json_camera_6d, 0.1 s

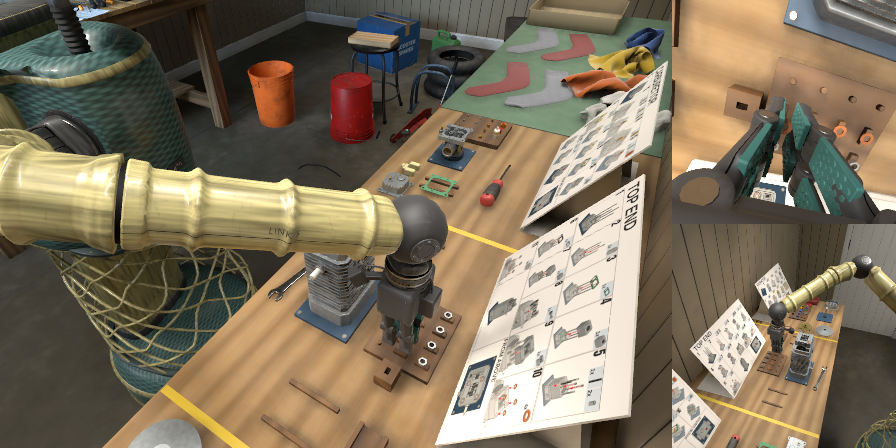R 105 179 680, 4 75 66, 55 -57 61, 10. Base. Camera 655, -4 -75 -66
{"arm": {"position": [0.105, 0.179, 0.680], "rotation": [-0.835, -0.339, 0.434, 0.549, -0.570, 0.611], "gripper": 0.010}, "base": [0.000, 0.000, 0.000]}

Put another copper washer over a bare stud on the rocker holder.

{"arm": {"position": [0.093, 0.136, 0.651], "rotation": [-0.835, -0.341, 0.433, 0.549, -0.569, 0.612], "gripper": 0.009}, "base": [0.000, 0.000, 0.000]}
